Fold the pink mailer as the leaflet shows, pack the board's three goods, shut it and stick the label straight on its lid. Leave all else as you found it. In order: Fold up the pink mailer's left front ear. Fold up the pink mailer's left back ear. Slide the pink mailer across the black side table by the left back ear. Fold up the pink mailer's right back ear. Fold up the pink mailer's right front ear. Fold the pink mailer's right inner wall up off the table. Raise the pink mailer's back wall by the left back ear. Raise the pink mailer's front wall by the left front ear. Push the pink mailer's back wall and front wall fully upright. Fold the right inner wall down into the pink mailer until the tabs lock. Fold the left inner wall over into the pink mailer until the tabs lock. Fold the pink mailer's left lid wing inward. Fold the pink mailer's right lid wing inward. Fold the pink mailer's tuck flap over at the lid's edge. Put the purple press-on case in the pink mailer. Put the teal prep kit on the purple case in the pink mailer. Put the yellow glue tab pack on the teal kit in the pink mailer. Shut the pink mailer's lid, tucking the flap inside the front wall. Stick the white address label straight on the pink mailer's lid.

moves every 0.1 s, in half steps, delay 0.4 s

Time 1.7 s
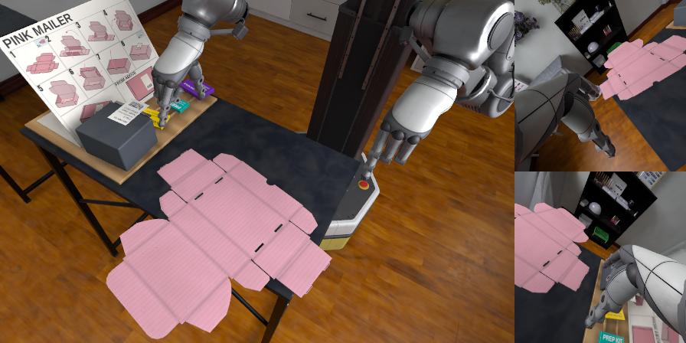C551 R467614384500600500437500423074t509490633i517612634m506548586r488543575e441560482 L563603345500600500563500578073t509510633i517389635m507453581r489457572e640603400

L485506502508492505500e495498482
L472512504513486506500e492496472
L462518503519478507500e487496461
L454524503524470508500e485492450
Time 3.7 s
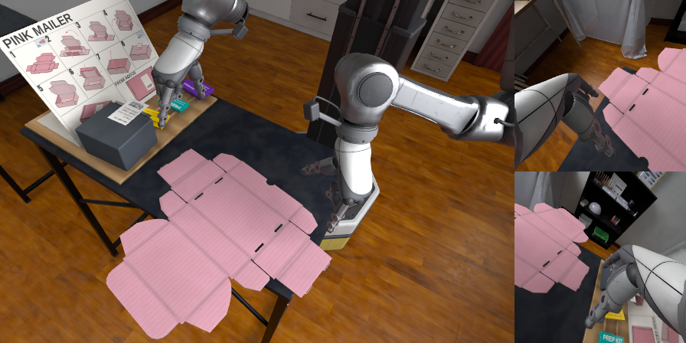C551 R467614384500600500437500423074t509490633i517612634m506547581r489543572e441560482 L538625332467593516452468582073t509510633i517389635m507453581r489457572e627589358

L501498502
hold
R506502494499500498500t501505501i500492502 Lt501495501i500503501
R513510475496500493500t501508501i499488502 L501496502499500503500t501492501i499506501
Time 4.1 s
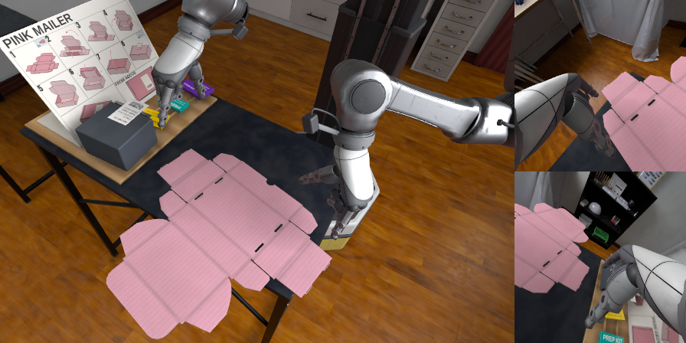C551 R467614384500600500437500423074t509490633i517612634m506547581r489543572e441560482 L538626330466593513445470578073t509510633i517389635m507453581r489457572e626588356

R524520452491500487500t502510500i500487501 L502496503t502490500i500509500
R536528427488500481500t502510500i500489499 Lt502490500i500510500
R547534411485500476500t502510499i500490495e534538445 L503498501t502490499i500509499
R550534404483502473500t502510496i500490492e539538442 Lt502490496i500509496
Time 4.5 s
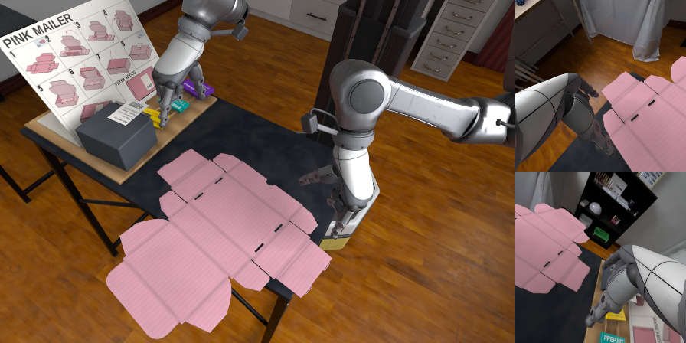C551 R468615382502600499437501423065t509495634i516605636m506547581r489543572e441561481 L538625330466593513445470578066t509505634i517393636m507453581r489457572e627588356

R551530406483502473500t502510492i500491490e543538444 Lt502490492i499510492
R555524408483502473500t502510490i500491493e547538444 Lt503490490i500510490
R553520416484502475500t502509492i500491496e546534449 Lt502491492i500510492
R544514434486502478500t502510496i501490499e538526459 Lt501493498i500501500
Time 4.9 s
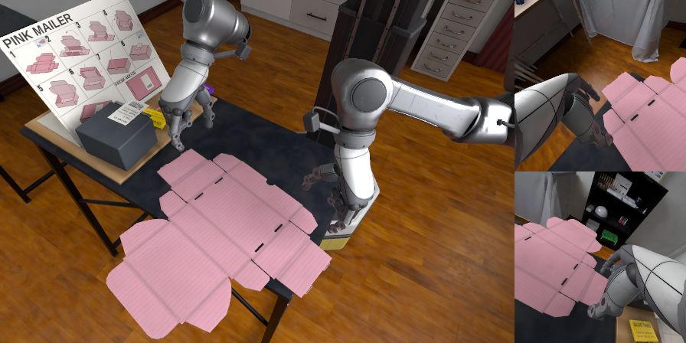C551 R477622365518598490437504423044t512508633i516589631m506547581r489543572e448568471 L538625330465593512446469578046t512492633i516407634m507453581r489457572e627588357

R531508456490502485500t502508499i501495500 Lt500493501i501507500m500500498r500500498
R516502480i501495500 Lt499504501i500501498m500500499r500500499
Rt501504500i501496500 Lt500502498
Rt500504500i500496500 Lt500501498i500500499m500500501r500500501
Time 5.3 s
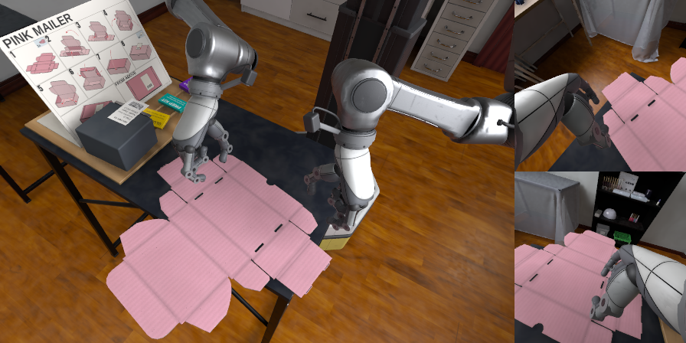C551 R488627347535592481437508423025t515521622i517577624m506547581r489543572e456574460 L538625330465593512446469578028t515480623i516418625m507453581r489457572e627588357

Rt501504500 Lt500497499i500502500
Rt500502499i500497499r500500499 Lt500499500i500501500
Rt500501500i500499500 Lt500491498i501510497m500500498r500500498
Rt500501500 Lt500500499i500501500m500500501r501500500
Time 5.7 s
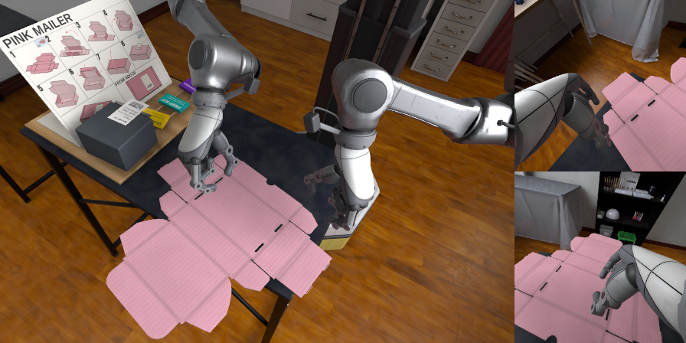C551 R490627344537590479437508423016t516527622i518572624m506547580r489543572e458576459 L538625330465593512446469578028t515480622i517420623m507453580r489457571e627588357

R501496502 L500496504t500499500i500498501m500500501
Lm500500501r500500501
hold
hold
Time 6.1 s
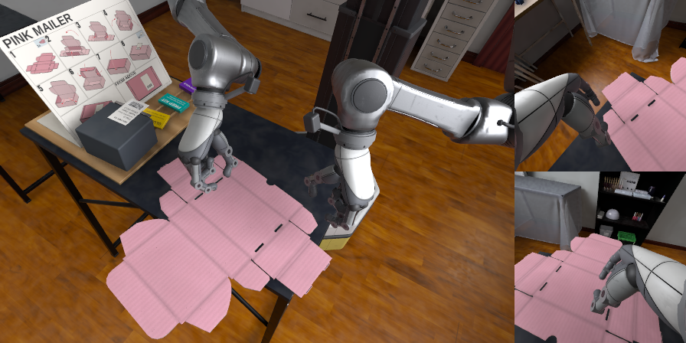C551 R490627344537590479437508423013t516530622i518571624m506547580r489543571e458576459 L538625330465593513446469578019t516475621i518426622m507453579r489457570e627588357

R503520501 L501502502
R506540498 L501506502
R510556496499498498500 L501514502
R508558495 L501520502
R506550498 L501526502
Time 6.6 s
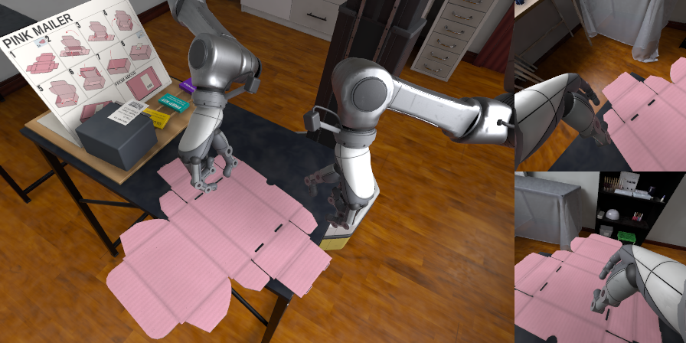C551 R490627344537590479437508423012t516530622i518571624m506547580r489543571e459576459 L538625331465593512446469578023t515476622i517422624m507453580r489457571e627588357

R503536501e516510495 L501528502
R501526502e510506496 L504526502
R499522503e510506496 L502522503
R502520506i499502502e509506499 L501518502
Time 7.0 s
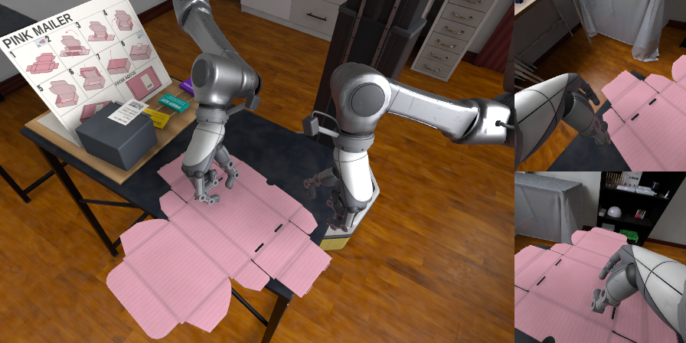C551 R492639343538590479438509422012t516530622i518571624m506547580r489543571e464581458 L538629331465593513446469578023t515476622i517422624m507453580r489457571e628589358

Ri499502502 L498512501
Rt500503500i500499501m500500499r500501499
Rt500506499i500496500m501500496r500500497 L500500500
Rt501509498i501494499
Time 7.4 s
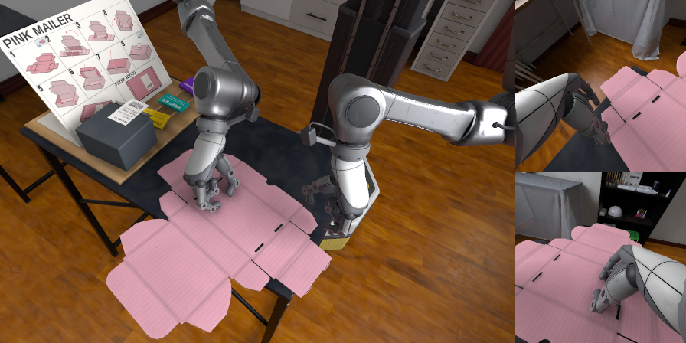C551 R492642342538590478438507422012t516530622i519569622m506547580r489543571e465581458 L538634331465593512446469578023t515476622i517422624m507453580r489457571e628590359

Rt500509499i500495500m500500496r500500497
R500516504t500505500i500498501m500500497r500500497 L500500500
R502520506t499500501i499501502m500500497r500500497 L498506501
R502526506t499498502i499503503m500500497r500501497 L499512503
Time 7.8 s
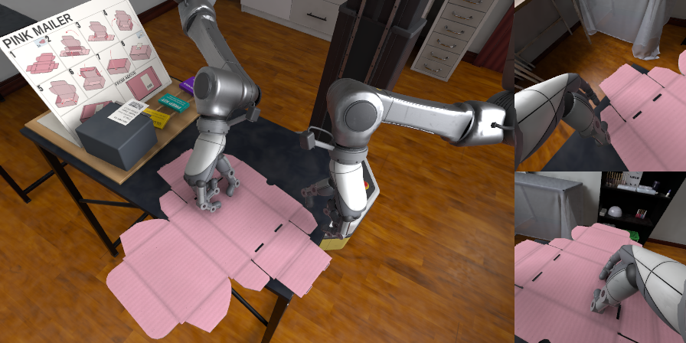C551 R492642343538590478438507422009t517532620i519566621m507547578r489543569e465581458 L538635331465593512446469578023t515476622i517422624m507453580r489457571e628590360

Rt499497502i499504503m500500497 L499518503
Rt499496502i499505503m500501499r500502499 L498518501e499500498
Rt499496503m500501501r500501501 L496516500
R502526506t499495503i499506504m500500503r500500502 L493512504
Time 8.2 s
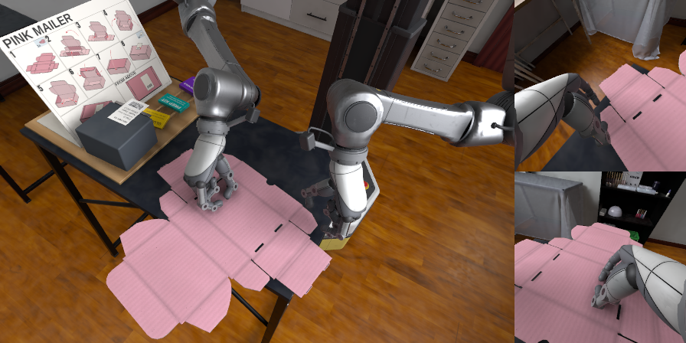C551 R492642342537590478438507422002t518537619i520563619m507547574r489543565e466581458 L538636331465593512446469578023t515476622i517422624m507453580r489457571e628590360

Ri498506504m500500503r500499503 L489506509
Rm500500503r500499503 L487502513
Rm500500503 L486500511
Rt499495503r500500502 L488500510
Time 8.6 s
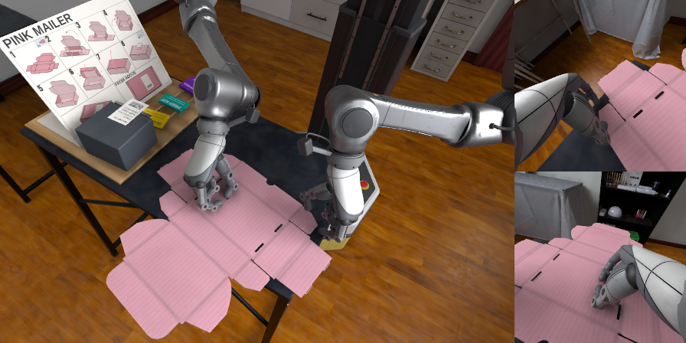C551 R492643342537590478438507422003t518537619i520563619m507547572r489545565e466581458 L538640331465593512446469578023t515476622i517422624m507453580r489457571e628590360

Rm500500502 L490496506i500502500
L493494504i500504500
R503526508i499507504r500500501 L495490503i501506499
Rm500500501 L495486503501500502500i501507499
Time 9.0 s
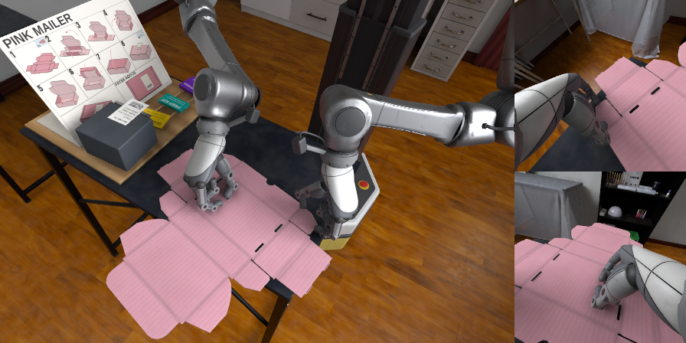C551 R492643342537590478438507422002t518537619i519563619m507547576r489544568e466581458 L536640333465593512445470578024t515476622i517419624m507453580r489457571e626591361

L493482504502502503500i501508498
L491478508i501509498
L488476510504502502500i501510498
L484476512505502504500i502511498e491498494
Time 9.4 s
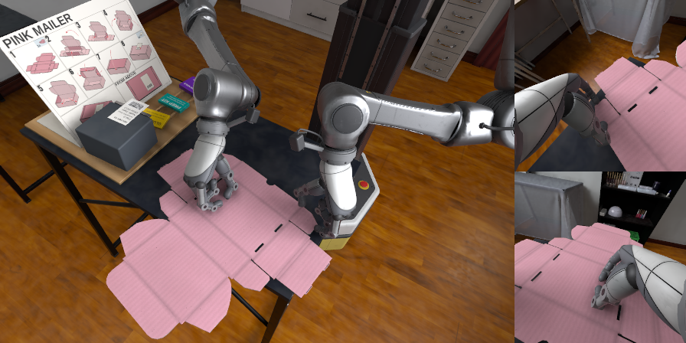C551 R492643342537590478438507422002t518537619i520563619m507547578r489544569e465581458 L535639334466593512445470578025t515476622i516417624m507453580r489457571e625591361

L480476517i502512498e490498495
L477478519503502505500i502513497e485500498
L471482525505502504500i502512498
L469488527506502506500
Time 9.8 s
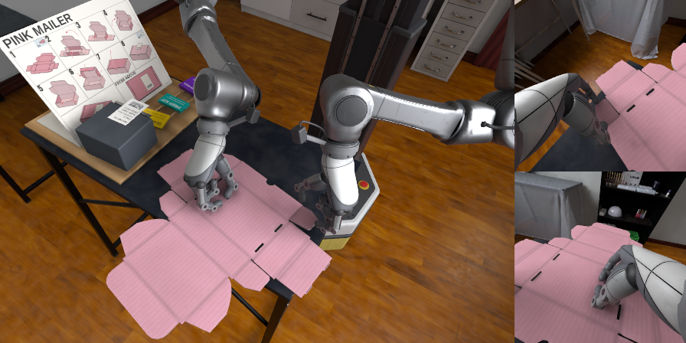C551 R492643342537590478437507422002t518537619i520563619m507547578r489544570e465582458 L535634334464592513446468578025t515476622i516417624m507453580r489457571e624591360

L472496527505502504500i500501502
R502526506503500501500 L473502524505502504500i499497503
L473508524505502504500i498495503
L475514523505502504500i498493503
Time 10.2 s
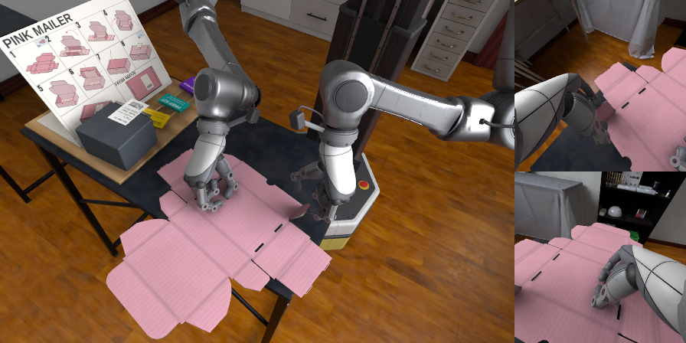C551 R492643342537590478437507422002t518537619i520563619m507547578r489544570e466582458 L530629338462591515447465578018t515476622i519430620m507453580r489457571e621591360

L476522522505502504500i498491503
L478528521503500505500i498491502e490506511
L480528517503500505500i499494501
L484526515503502505500
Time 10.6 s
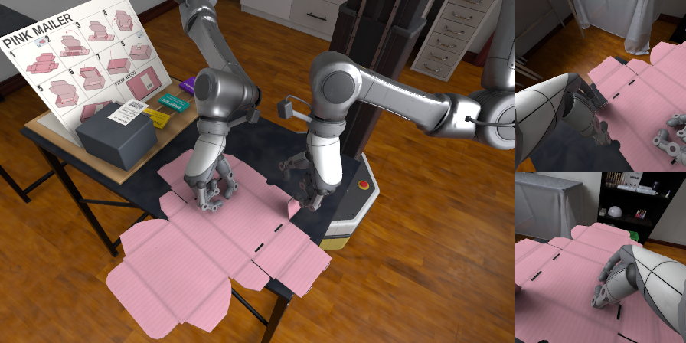C551 R492643342537590478438507422002t518537619i520563619m507547578r489544570e466582457 L525629343459590518449461577018t515476622i518431621m507453580r489457571e617593363

L489518509
L494512506
L498506501i500501500
hold
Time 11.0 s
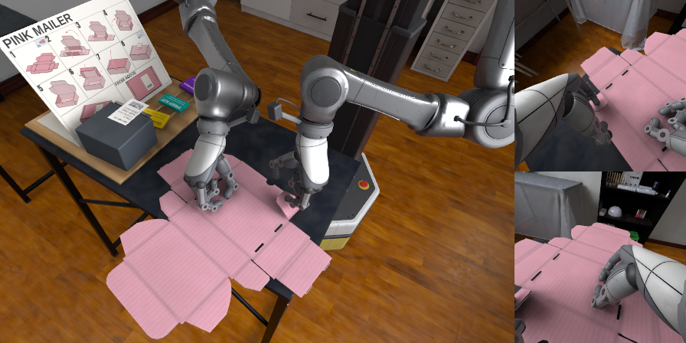C551 R492643342537590478438507422002t518537619i520563619m507547578r489544570e466581457 L520634347457588521451458576023t515476622i517420624m507453580r489457571e615594365

Li500501499
Li500501499
Li500501499
hold
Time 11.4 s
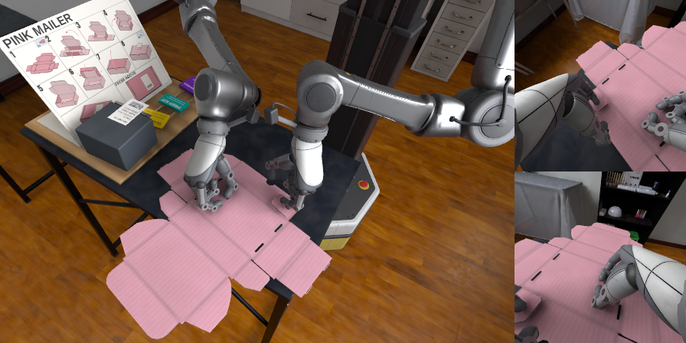C551 R492643342537590478438507422002t518537619i520563619m507547578r489544570e466581457 L519636348456587521452457577023t515476622i516420624m507453580r489457571e615595366

L499502498i500501500
hold
hold
hold
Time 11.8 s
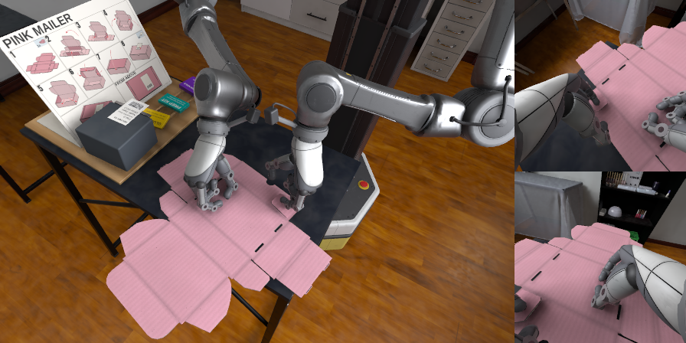C551 R492643342537590478438507422002t518537619i520563619m507547578r489544570e466581457 L519636348456587521452457577023t515476622i517421623m507453580r489457571e615595366

R502528506 L506486491499498498500
R502530506 L517470482497498495500
L534456469494498490500
L543452456491496487500e512480466
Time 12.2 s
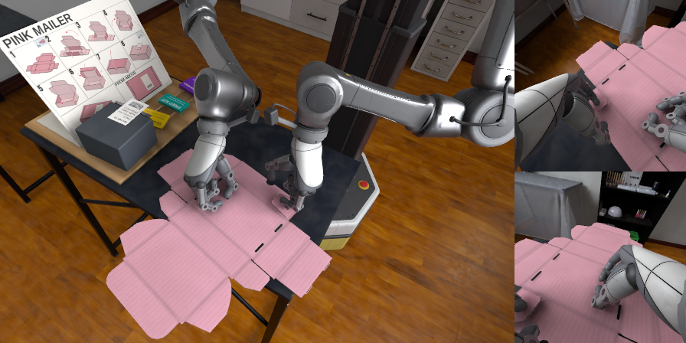C551 R492643342537590478438507422002t518537619i520563619m507547578r489544570e466581457 L519637348456587521452457577022t515476622i517422623m507453580r489457571e615595366

L533460441490496488500e505476459
L513472428491498489500e492474458
L487486416e475472457
L466496410e461468458
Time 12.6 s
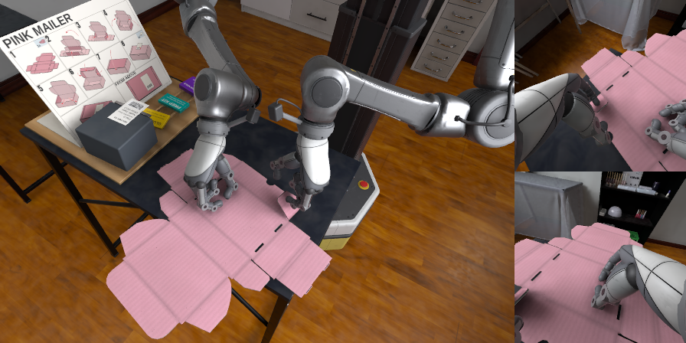C551 R492643342537590478438507422002t518537619i520563619m507547578r489544570e466581457 L524630343460590518449462577022t515476622i517422623m507453580r489457571e617592362

L459504405e456468461
L457508406e454468465
L460518412e453470471
L463530419e453474478
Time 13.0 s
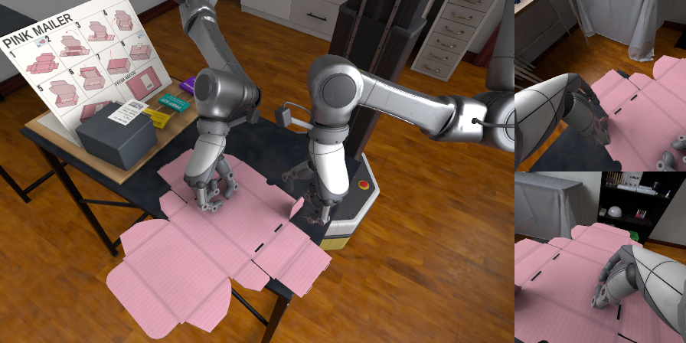C551 R492643342537590478438507422002t518537619i520563619m507547578r489544570e466582457 L525625328465593513446469578022t515476622i517422623m507453580r489457571e613586353

L469544439e458484489
L474552460
L481548477
L485540488
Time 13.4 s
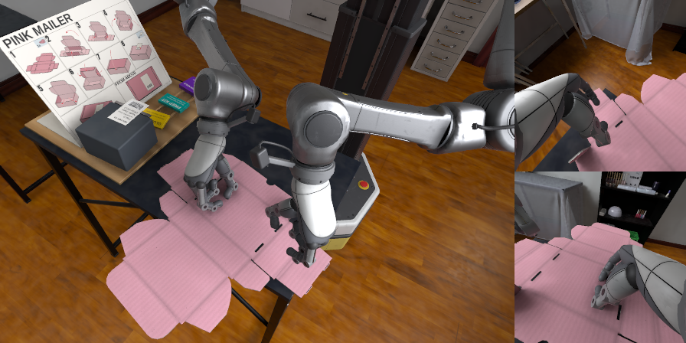C551 R492643342537590478437507422003t518537619i520563619m507547578r489544570e466581457 L517628309466593513446469578022t515476622i517422623m507453580r489457571e604580347

L489528498
L492518503
L489508509
L489504512
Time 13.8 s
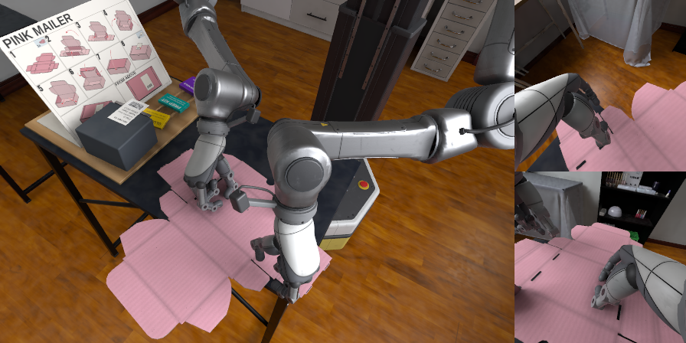C551 R492643342537590478437507422003t518537619i520563619m507547578r489544570e466581458 L512637301465593513446469578022t515476622i517422623m507453580r489457571e598579347

L486502511
L488500510
L491496508
L494494506500500500500
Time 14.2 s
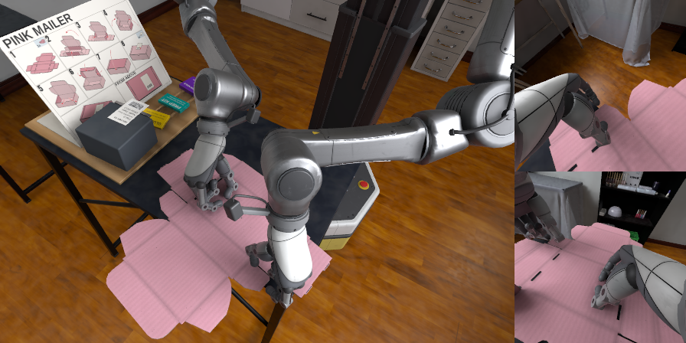C551 R492643342537590478437507422003t518537619i520563619m507547578r489544570e466581458 L510640302465593513446469578022t515476622i517422623m507453580r489457571e596580349

L495490503i501505499
L495486503503500501500i501506499
L493482504i501507499
L493480507502502503500i501508499
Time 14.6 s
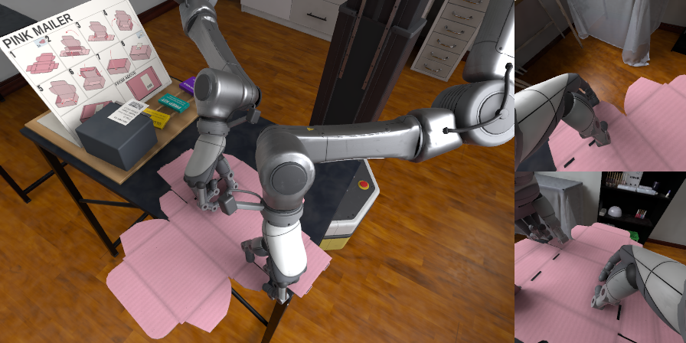C551 R492643342537590478438507422003t518537619i520563619m507547578r489544570e466581457 L509640303465593512446469578025t515476622i516418624m507453580r489457571e595580349

L489478509502502503500i501509499
L486478511e497494492
L480478517505502504500i501509498e493494493
L479480518i501509498e492496498
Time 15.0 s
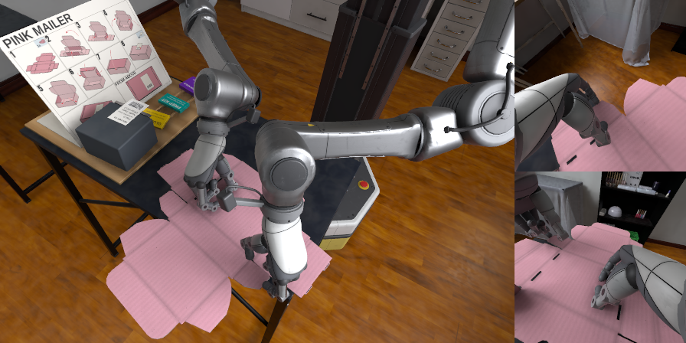C551 R492643342537590478438507422003t518537619i520563619m507547578r489544570e466581458 L508637303465593513445469578025t515476622i516418624m507453580r489457571e595580349

L475482523505502504500e486498504
L473486524505502504500
L473494524505502504500i500501501
L473500524505502504500i500499501
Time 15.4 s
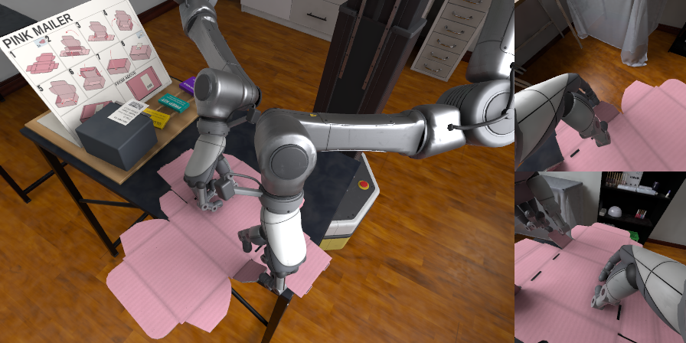C551 R492643342537590478438507422003t518537619i520563619m507547578r489544570e465582458 L506631305463592514447466578023t515476622i517421623m507453580r489457571e595579347

L473508524503500505500i500498501
L473514522503500505500i499497501
L475522521503502505500i499497501
L477524520503502505500i499497501
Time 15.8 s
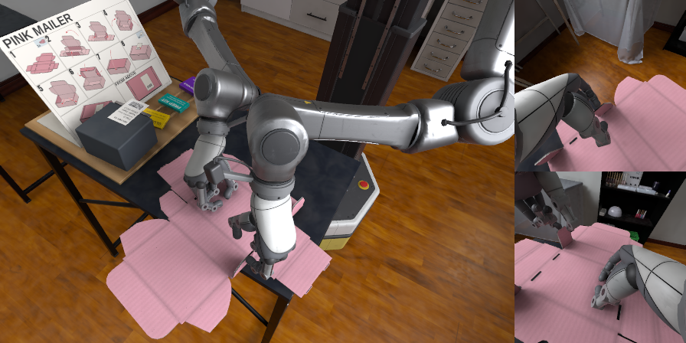C551 R492643342537590478438507422003t518537619i520563619m507547578r489544570e466582458 L501629310461590517449463577020t515476622i518427622m507453580r489457571e591579349

L480526517505500504500
L484526515i500498501
L489520509502500503500
L494514506i500499500
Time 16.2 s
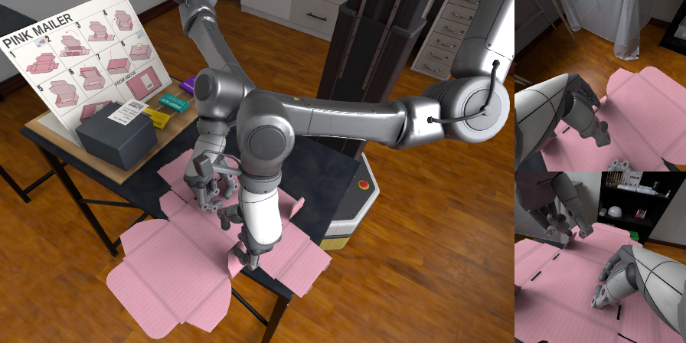C551 R492643342537590478438507422003t518537619i520563619m507547578r489544570e466582457 L496632315458589519450460577022t515476622i517424623m507453580r489457571e588580352

hold
hold
hold
R501524509t499494504i498507505m500500501r500499501 L502496496t500497500i500504500
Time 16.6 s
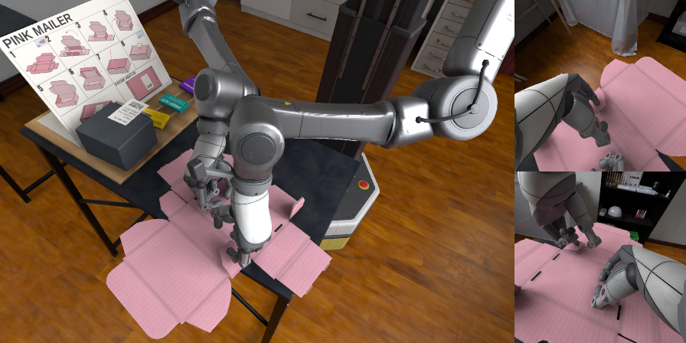C551 R492643342537590478438507422003t518537619i520563619m507547578r489544570e466582457 L493636318456587521451457576023t515476622i517422624m507453580r489457571e587582354

R501518509t499492504i498509505 L506492494499500498500t501495500i501505500
R499512510t498490503i498511505m500500502r500500501 L507488493i501505500e504492488
R499502510 L509486492498500497500t501495500i501505500
R496490509t498489503i497513504 L512482490498498497500t501495500i500505500
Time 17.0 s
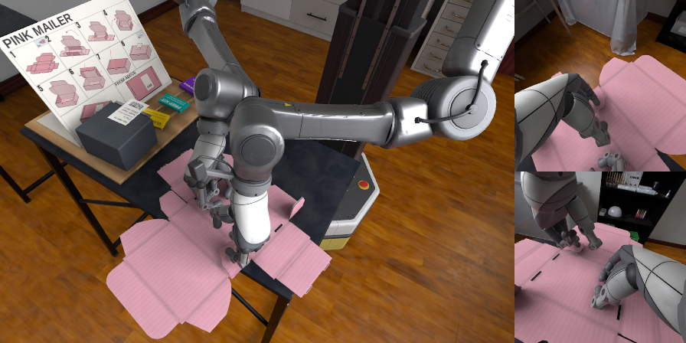C551 R492643342537590478438507422002t518537619i520563619m507547578r489544570e466582458 L492637318456587521452457576022t515476622i517422624m507453580r489457571e587582354

R495476508t498491503i497513504 L516482485497496495500i500505500
R496464505t499496501i497511503 L519486481497494495500t501495500i501505500
R498458504t500501500i499502501e480480498 L520492480497494495500t501495500i501505500
R499460506i500497499e479480497 L521498477497492495500t501495500i501505500
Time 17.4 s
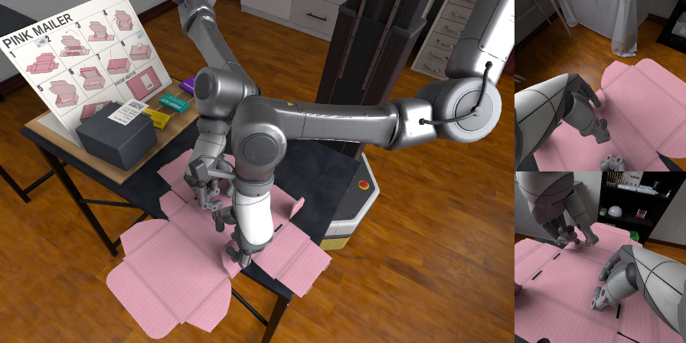C551 R492642343537590479438508422011t516530621i519568621m507547580r489544571e465581459 L494634316457588520451459576013t516470622i518429624m507453580r489457571e588581352

R497462507i501496499e480482498 L520502475497490495500t501496500i500505500
R498468504e486486497 L515504479498490497500t501496500i500505500
R497474502i500499500e489488498 L514506484498492497500t500499500i500505500
R499482503i500499500e493492497 L511506488498494497500t500492497i501507496m500500499r500500499
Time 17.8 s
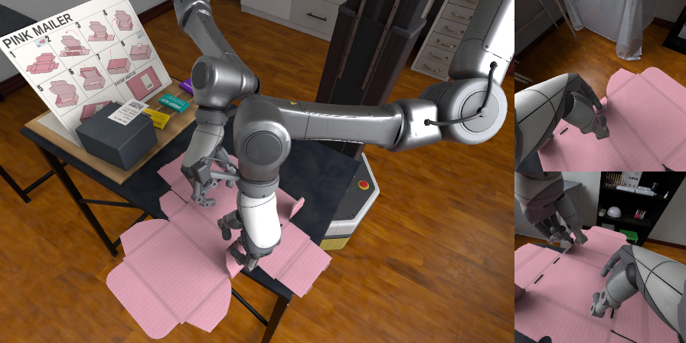C551 R491635344537590479437508422022t515525623i517579625m507547580r489544571e461578459 L498632311460590517446462575004t517464622i519435624m507453580r489457571e589580350

R499486503e493494497 L508506490498496497500t502484493i503514491m500500497r500500497
R501490502e496496498 Lt502478490i504518487m500500496
Re500496496 L502502499500498500500t501482492i503517489r500500497
Lt501482493i503518489m500500497r500500497
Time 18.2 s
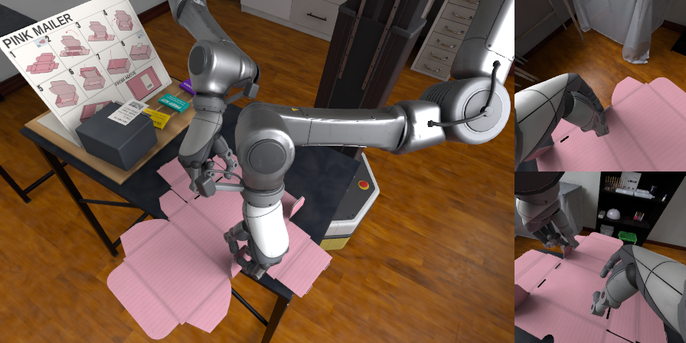C551 R490629344537590479437508422019t516526622i517576624m507547580r489544571e458576460 L501633307461591513440464572000t518462622i519440624m507453580r489457571e589579350

Lt501482493m500500497r500500497
Lt501482492m500500497r500500497
Lt502482492m500500497r500499497
R502498503500502500500 L506500506t501482492m500500497r500499497
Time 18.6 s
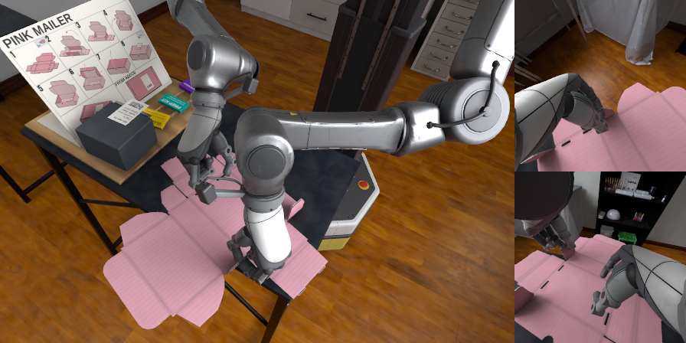C551 R490628345537590479437508422019t516526622i517575624m507547580r489544571e458575460 L501634306462592512439465571000t519456620i520442622m507453576r489457568e588579350

R505496508502508499500 L515500512500498500500t501482492m500500497r500499497
R509494518503514498500 L531500523500492500500t501482492m500500497r500499498
R514490526505522497500 L549500535500488500500t501482491i504519488m500499498
R519488533506528498500 L561500544500484500500t501482491m500499498r500498499e550530518
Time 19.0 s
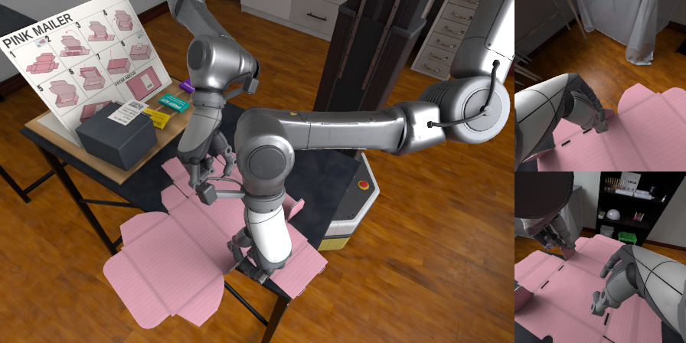C551 R490628345537590479437508422019t516526622i517575624m507547580r489544571e458576460 L501634306462592512439465571000t519456621i520442622m507453572r489456564e589579350

R522486534508530497500 L566500548500484500500t501482491m500499499e553530521
R521486536510532496500 L567500550500484500500t501482491e552530526
R521486536510532496500 L566500548500482500500t501482491e550530530
R521488536510532496500 L564500549502482499500t501482491e547528532
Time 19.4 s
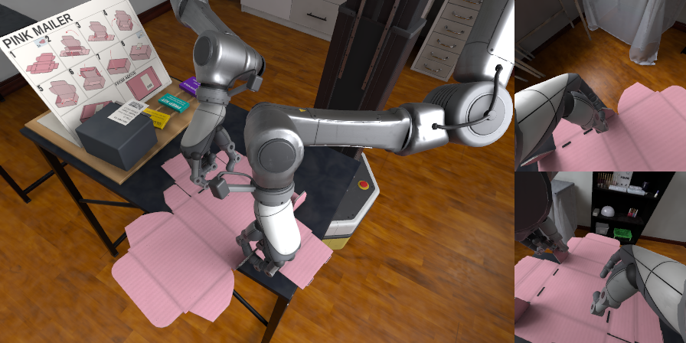C551 R492626348537590477429511431019t516526622i517575624m507547580r489544571e461579462 L508634310461592509435465567000t519456621i520442622m507452569r489455561e597584353

R520488535508532497500 L564500549502484499500t501482491e546526535
R517488530508526497500 L556500543501486497500t501482491e538522530
R511492521506518498500 L541500531499490498500t501482491e526514522
R508496512503510498500 L521500518500494500500t501482491e512508511
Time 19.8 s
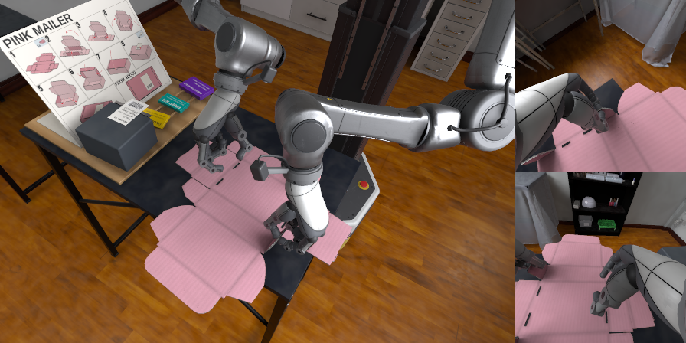C551 R495624355533591474416517449019t516526622i517575624m507547580r489544571e466584463 L522634320460591504427465559000t519456621i520442622m507452568r489453560e608590359

L507500507t501482491
L502500503t501482491
R501498502 Lt501482491
Lt501482491
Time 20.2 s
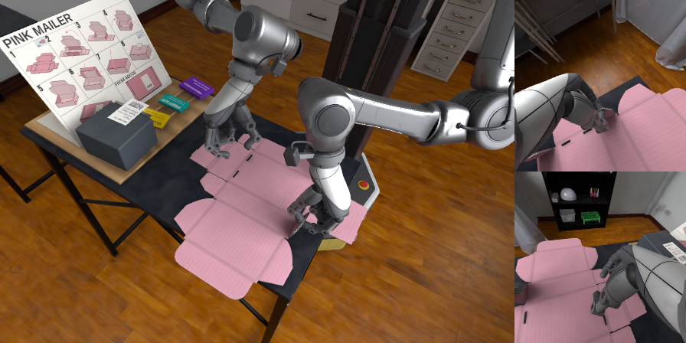C551 R498622360531591473409520464019t516526622i517575624m507547580r489544571e471587463 L532634327460592501422466552000t519456621i520442622m507452568r489453560e615594364

Lt501482491
R501498502500502500500t500499500i500502500 Lt501486494i503514492
R496500500502506499500t500497500i500503500 Lt500495498i501505497
R490502499502510499500 L501498502t500501500i500499500
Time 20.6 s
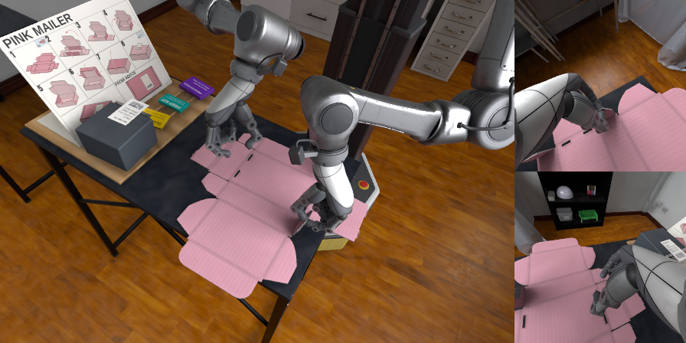C551 R498622361531591473409521465019t516526622i517575624m507547580r489544571e471587463 L532634327460592501422465551000t519456621i520442622m507452568r489453560e615594364

R483504499506518498500 L501492502
R476504499508524497500e510500482 L499484503t500501500i500499500
R470504498508530497500e510498479 L499466503500502500500t500501500
R467506497508532497500 L500454504497508499500t500503500i500498500
R469506496508532495500 L500462514494524502500t499508500i499492500m500501504r500501503
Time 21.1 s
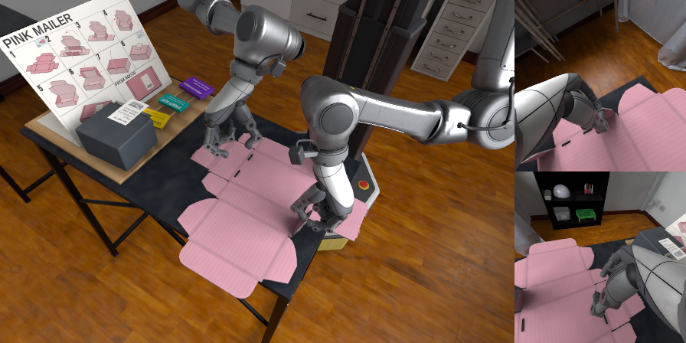C551 R497622360530591472407522470023t515524622i517578624m507547580r489544571e472588462 L532634327460592501422465551000t518458621i519441623m507452568r489453560e615594364

R467506497508532495500 L500480526489544505500t498510501i498490500m500501507r500501506
R469506496508530497500 L502494532488556508500t499507501m500502508r500501506e561484477
R472504497508528497500 L501500535487562509500i499496501m500500507r500501506e568478473
R479502497506522498500 L499500536487564509500m500500505r500502505e567474474
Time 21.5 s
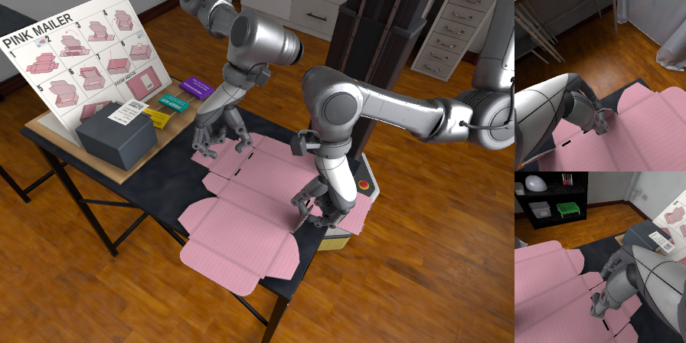C551 R491624359527592472404526491023t515524622i517578624m507547580r489544571e475588458 L532627328460592501424466555000t518460621i519439623m507452568r489453561e616592362

R485502498504516500500 L499502536487564509500t500501500e563472476
L499502536487564509500m500500502r500501502e561470477
L499502536487564509500e559468477
R499498503500500500500 L498502534487564509500e553464476
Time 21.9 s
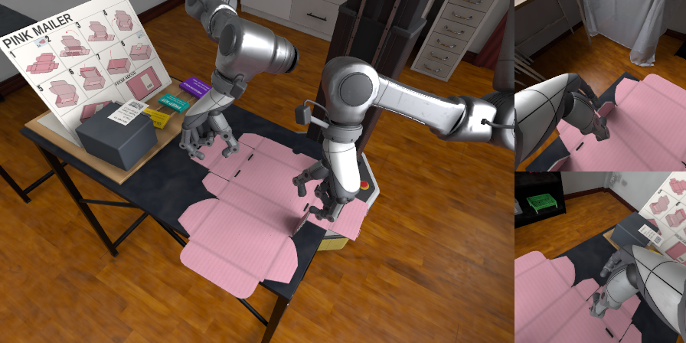C551 R484625358524593472405529513023t515523622i517578624m507547580r489544571e478588454 L532626335458590509453470583010t517468622i518429624m507453578r489455568e628589358

L497502535487564509500e548462474
L497502535485564510500e543460475
L498500534487562509500
L498500530489554509500
